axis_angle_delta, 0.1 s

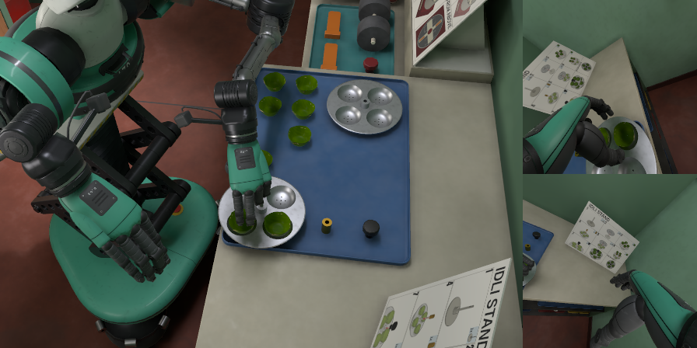R 447 -395 319, 0 0 -100, 99 -10 0, 96, tips 15 -12 123, 21 106 124, 4 106 125, -13 107 122, -28 104 102. L 485 -134 104, -1 -1 -100, -61 79 -1, 64, tips 15 -7 124, 24 -86 126, 7 -86 125, -10 -41 66, -22 -39 59. Base. Camera 827 -714 1073, -28 54 -79, 90 44 -1

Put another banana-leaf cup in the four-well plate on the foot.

right position: 0.0 0.0 0.0
left position: -0.5 2.0 3.1; rotation: 0.04 0.04 1.00 8.8; gripper: 6.4; thumb: 0.0 0.0 0.0; index: 0.0 0.0 0.0; middle: 0.0 0.1 0.0; ring: 0.0 0.0 0.0; little: 0.0 0.0 0.0
base: 0.0 0.0 0.0
